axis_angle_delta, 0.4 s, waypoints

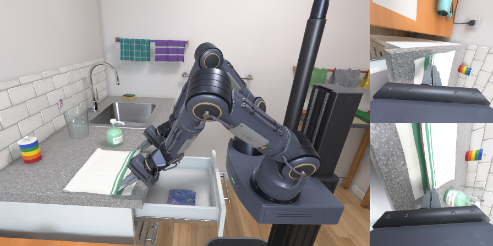R 577 -154 947, 77 -3 -64, 64 -2 77, 2. L 587 99 946, 77 -3 -64, 64 -3 77, 2. Base. Camera 392 715 1451, -3 -92 -39, -100 1 3

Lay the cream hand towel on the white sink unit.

right position: -0.9 0.1 -1.3; rotation: 0.12 0.99 -0.01 2.2; gripper: 1.5
left position: -0.9 0.1 -1.2; rotation: 0.08 1.00 0.00 2.2; gripper: 1.5
base: 0.0 0.0 0.1
